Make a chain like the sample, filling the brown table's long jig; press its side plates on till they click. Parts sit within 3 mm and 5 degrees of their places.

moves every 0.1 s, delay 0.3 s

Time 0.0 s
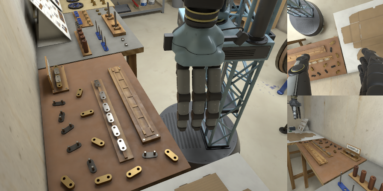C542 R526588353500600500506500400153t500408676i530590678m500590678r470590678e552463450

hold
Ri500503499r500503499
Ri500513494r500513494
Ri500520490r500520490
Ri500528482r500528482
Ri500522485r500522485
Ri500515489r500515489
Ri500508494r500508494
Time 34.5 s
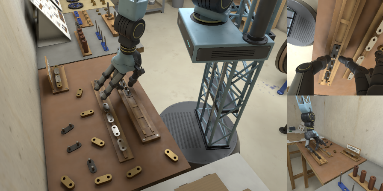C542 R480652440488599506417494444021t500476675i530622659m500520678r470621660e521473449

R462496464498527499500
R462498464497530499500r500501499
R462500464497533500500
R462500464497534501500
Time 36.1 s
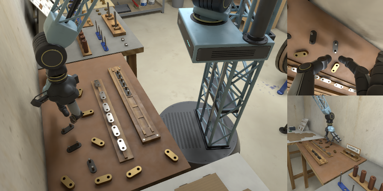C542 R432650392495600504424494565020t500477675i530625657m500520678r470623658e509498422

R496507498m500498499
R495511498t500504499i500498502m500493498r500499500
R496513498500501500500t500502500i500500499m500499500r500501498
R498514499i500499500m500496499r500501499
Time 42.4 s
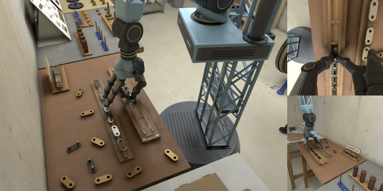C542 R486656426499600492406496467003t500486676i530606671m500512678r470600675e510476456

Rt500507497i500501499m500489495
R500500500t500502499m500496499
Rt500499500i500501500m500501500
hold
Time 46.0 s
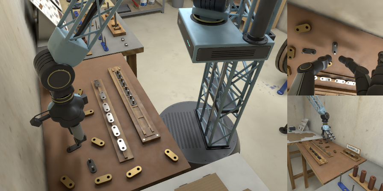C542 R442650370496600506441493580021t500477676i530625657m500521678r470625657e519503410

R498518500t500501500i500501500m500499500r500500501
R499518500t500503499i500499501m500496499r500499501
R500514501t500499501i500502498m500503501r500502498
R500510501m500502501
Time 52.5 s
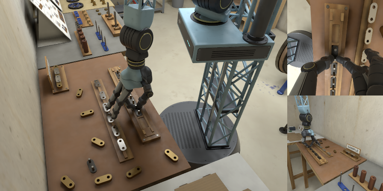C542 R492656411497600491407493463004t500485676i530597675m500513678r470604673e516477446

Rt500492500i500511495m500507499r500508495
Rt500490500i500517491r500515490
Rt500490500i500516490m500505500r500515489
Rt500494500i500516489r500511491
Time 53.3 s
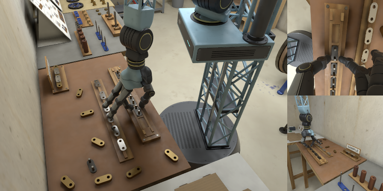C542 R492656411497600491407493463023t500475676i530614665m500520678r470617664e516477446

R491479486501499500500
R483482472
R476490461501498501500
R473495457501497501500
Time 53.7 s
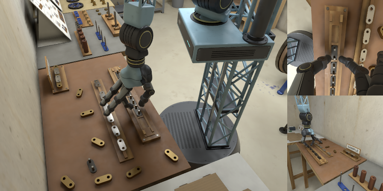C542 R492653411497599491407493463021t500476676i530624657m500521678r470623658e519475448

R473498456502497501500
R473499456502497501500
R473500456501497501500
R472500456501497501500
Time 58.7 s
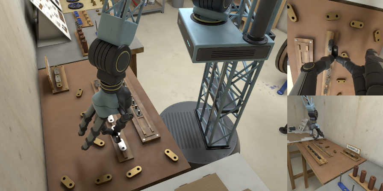C542 R476646375493600497410492456003t500486675i530603673m500512677r470598675e522483430

R530501529500502499500
R523503523
R516505516501501500500
R508504508
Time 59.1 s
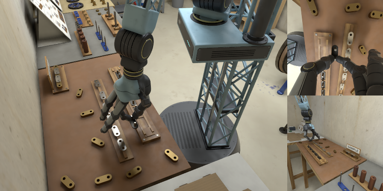C542 R491646389493600497408493461003t500486675i530608671m500512677r470596676e530476436

hold
hold
hold
R499505500499501496500
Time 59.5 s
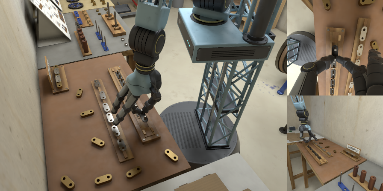C542 R498648397493600497408493463003t500486675i530608671m500512677r470596676e534474437

R498510500499502492500
R496512500500502493500
R499511499501501496500
R501508499
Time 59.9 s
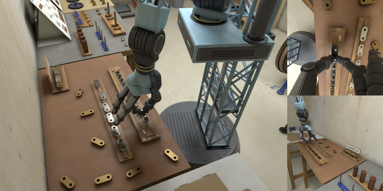C542 R498648397495600497407495463003t500486675i530608671m500512677r470596676e531474438

R500507500
R499505501501500500500
R500504500501500501500
R500502498
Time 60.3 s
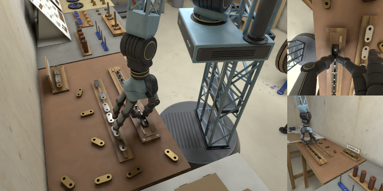C542 R498653396502600498407501465003t500486675i530608671m500512677r470596676e523478437

R500501498
R499501498499500500500
R499501498498500500500
R501501501495500501500
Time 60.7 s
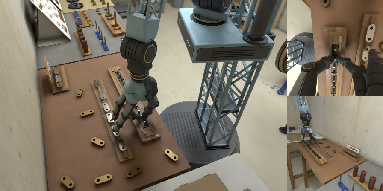C542 R498655396501600499406501465003t500486675i530608671m500512677r470596676e523480434

R502502503493500503500
hold
hold
Rt500506498m500491497r500498500
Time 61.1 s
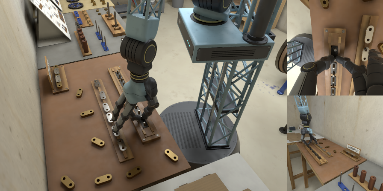C542 R497655396501600496406499465003t500486675i530608670m500512677r470596676e522480436

R500500501t500503499i500501499m500495498r500500499
Ri500502498r500503498
Ri500503498m500494498r500506497
Rt500502499i500503498m500497499r500502499
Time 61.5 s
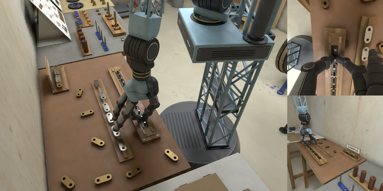C542 R498656396499600492407496465003t500486675i530608670m500512677r470595676e521479437

Rt500501500i500502499m500499500r500497502
Rt500499500m500501500r500496502
hold
Rt500499500m500501500
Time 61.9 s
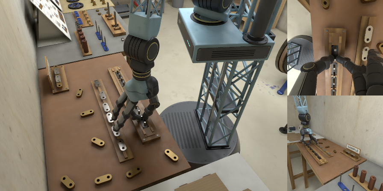C542 R498656396499600492406496465004t500485676i530608671m500512678r470598674e521479437

Rt500499500m500501500
Rt500495500i500502499m500505500r500502499
Rt500490500i500508494m500509500r500515492
Rt500489500i500511492m500511500r500520489
Rt500492500i500509494r500517490
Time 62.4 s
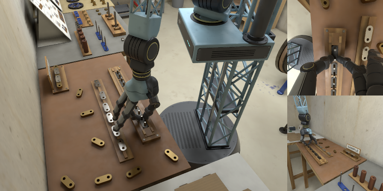C542 R498656396499600492406496465007t500484676i530607671m500514678r470594676e521479437

Ri500510492r500514490
Rr500512491
R500495500500499500500
R499486499500498500500i500505496r500506495
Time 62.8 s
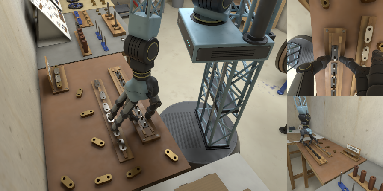C542 R498656396499600492406496465027t500474676i530616664m500524678r470612667e521479437

R495480490500493500500i500505496
R488481476500485500500
R481487463501476500500e493506496
R478493457502470500500i500502498e485513489
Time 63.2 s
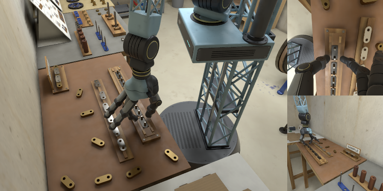C542 R498653396499600492407496463030t500472676i530621661m500525678r470623658e523478439

R478497454502465501500e478518488
R477499454501462502500e474522489
R478500455501460501500e474524489
R478500455500460501500
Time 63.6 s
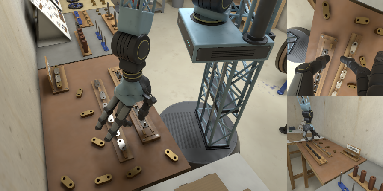C542 R491647382501600494423497436030t500472676i530623659m500525678r470624657e520479438

R477500454500461502500
R477501455500462503500
R479502456500466502500
R480504460499472502500
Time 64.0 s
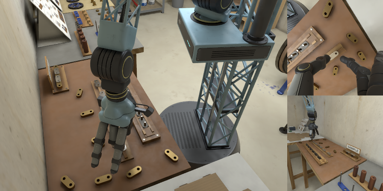C542 R482647363503600497472498404030t500472676i530623659m500525678r470624657e509489433

R483507468499480501500
R489510478499487501500
R494509488499493501500
hold
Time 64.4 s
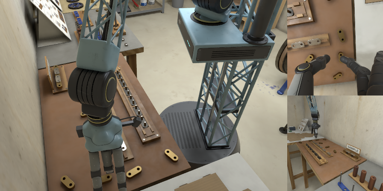C542 R473648344501600499522499402030t500472676i530623659m500526678r470624657e500502427

R500500500
hold
hold
R501508501
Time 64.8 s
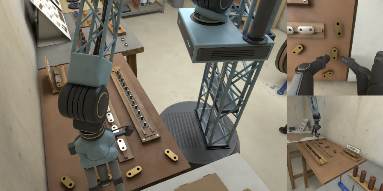C542 R470651338501600499534499406030t500472676i530623659m500526678r470624657e496508424

R501516501
R501521501500499500500
R501518501
R501514501
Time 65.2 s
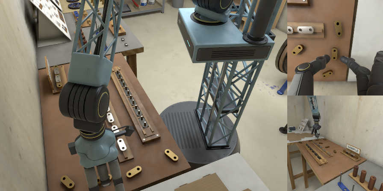C542 R470652338500600498534498406030t500472676i530623659m500526678r470624657e496509423

R500510500
R500505500
hold
hold
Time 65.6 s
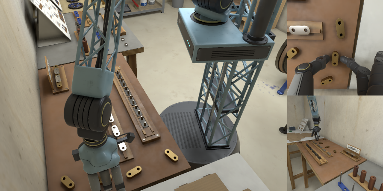C542 R470660338500600499535499406030t500472676i530623659m500526678r470624657e495513421

Rt500503500i500502498m500497500
Rt500505500m500495500
hold
Rt500505500m500495500
Rt500505500m500495500
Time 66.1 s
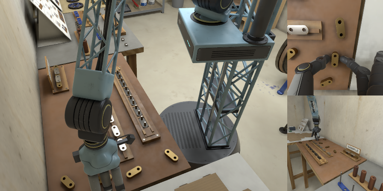C542 R470661338500600499535499406028t500473676i530622659m500524678r470624657e495513420

Rt500505500m500495500
Rt500501500m500499500
Rt500503499i500502498m500495498r500499501
Rt500506498i500499501m500491496r500494505
Rt500508497i500494505m500488495r500493506
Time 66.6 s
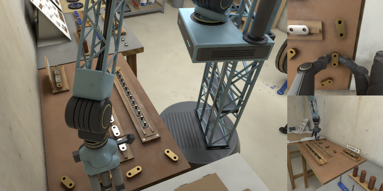C542 R470661338500600499535499406019t500477676i530622660m500520679r470624657e495513420

R500497500i500492507r500492506
R500489500499501500500t500508497i500491507r500492506
R500479507499503500500i500492506r500492506
R500470518500506500500r500492505
R500470532500509500500i500497502r500492505
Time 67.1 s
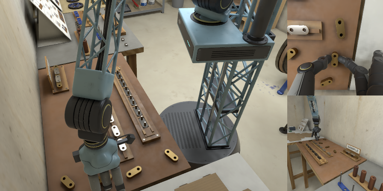C542 R470661338500600499535499406017t500478676i530616665m500518677r470617663e495513420

R499476543500512500500r500492505
R500484551500514499500r500492505
R500490553500516499500i500499500r500492505
R500494554501517499500i500498501r500491504
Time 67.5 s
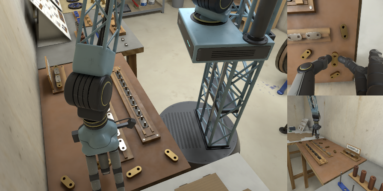C542 R470649348499600498525498403017t500478676i530609670m500518678r470608669e498503427

R499496554501518500500i500497502
R500498554501519500500i500495503r500495502
R500499555501519499500
R500500554501520499500i500498501
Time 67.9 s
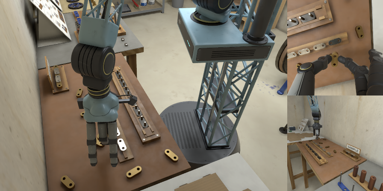C542 R469646370500600498501498400017t500478676i530607671m500518678r470598675e502491440

R499500554501520500500i500499500
R500500553500520500500i500499500
R499499554500521500500i500498501
R499500555501521499500i500496502
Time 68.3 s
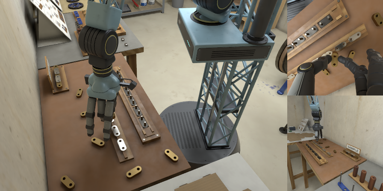C542 R469645393499600498472498404017t500478676i530603673m500518678r470594676e506482449

R500499554501521499500
R500500554501520500500
R500499554501519500500
R500500554501518500500i500498501
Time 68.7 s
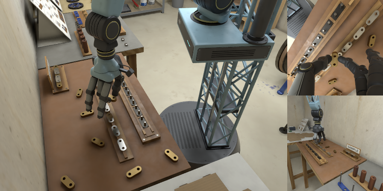C542 R469645416499600498444498417017t500478676i530600674m500518678r470594676e509476458

R499500554500518500500
R500500554500517499500
R499499554501516500500
R499501552501514500500
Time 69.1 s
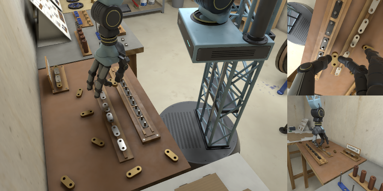C542 R468645439498600499423498436017t500478676i530598675m500518678r470594676e511472467

R500503549501512500500
R499506542500509500500
R500510529500506500500
R500509516501503500500
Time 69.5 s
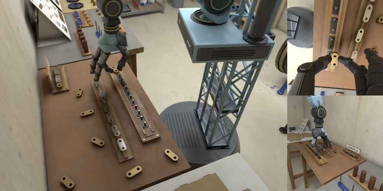C542 R468646462498600499411498455017t500478676i530597676m500518678r470594676e511470478

hold
hold
R500500500
R500500500
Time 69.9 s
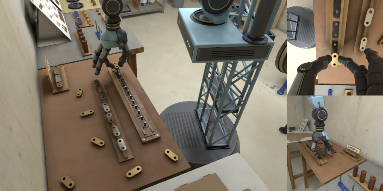C542 R467649473498600499407498462017t500478676i530597676m500518678r470594676e507471484

R500501500501501500500
R501503500503501500500
R501505499
R500505499
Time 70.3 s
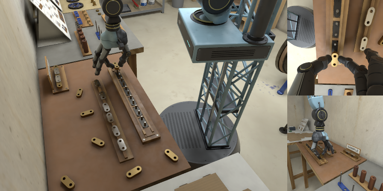C542 R467649473498600500407498462017t500478676i530597676m500518678r470594676e507472484

R500504500
R500505500
R500507499
R499507500
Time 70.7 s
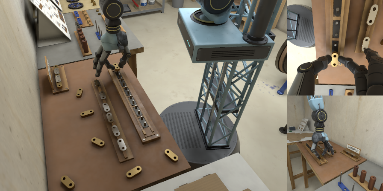C542 R468651473498600502407499463017t500478676i530597676m500518678r470594676e506473480

R499505500
R500503500
R500502500
R501501501
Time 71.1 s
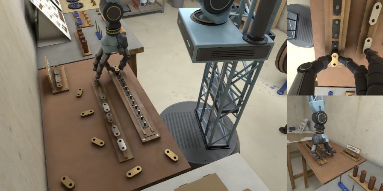C542 R467654473498600502407499463017t500478676i530597676m500518678r470594676e503475479

R502501501
hold
hold
R500501500
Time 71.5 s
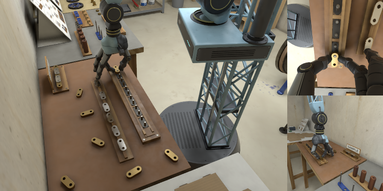C542 R468655473498600502407499463017t500478676i530597676m500518677r470594676e502475478

R499502500
hold
hold
hold
